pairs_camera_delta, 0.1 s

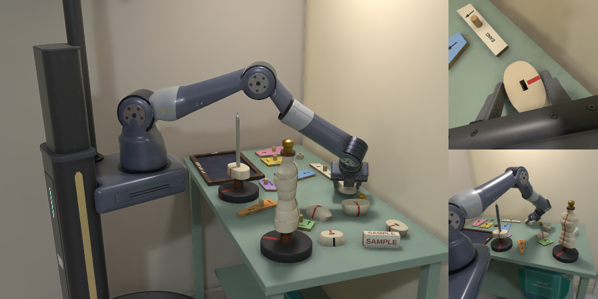R 399 115 1587, 14 49 86, 98 4 -17, 58. Base. Camera 638, -2 -95 -31

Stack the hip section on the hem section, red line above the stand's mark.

position x=-5 y=-27 z=-8 rotation rx=-0.3 ry=+4.8 rz=+1.3 grip=-4 | base forward=+0 left=+0 turn_left=+0.0
